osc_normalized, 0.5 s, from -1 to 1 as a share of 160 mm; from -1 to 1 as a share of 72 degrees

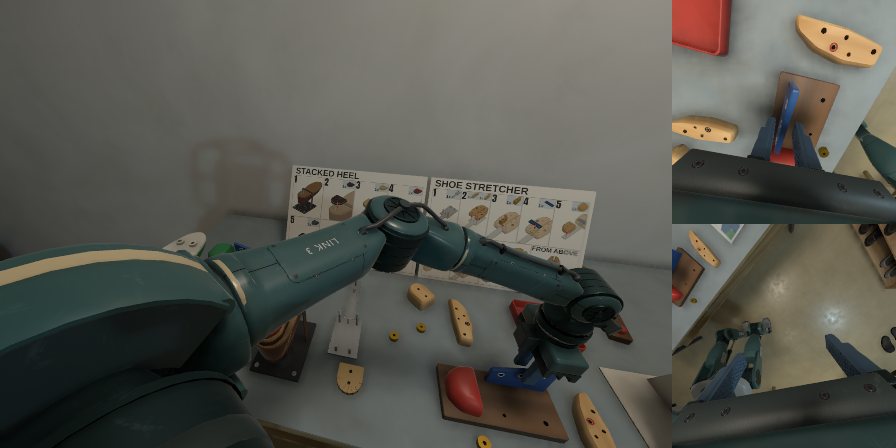R 268 -398 400, 0 0 -100, 0 -100 0, 110. L 525 -27 81, 0 0 -100, -85 -53 0, 25. Base. Head 43 34. Camera 94 60 588, 60 56 -56, 68 -73 0

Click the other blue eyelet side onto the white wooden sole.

[0.000, 0.000, 0.000, 0.000, 0.000, 0.000, -1.00, -0.001, 0.001, -0.165, 0.001, 0.002, -0.001, 1.00, 0.000, 0.000, 0.000, 0.000, 0.000]
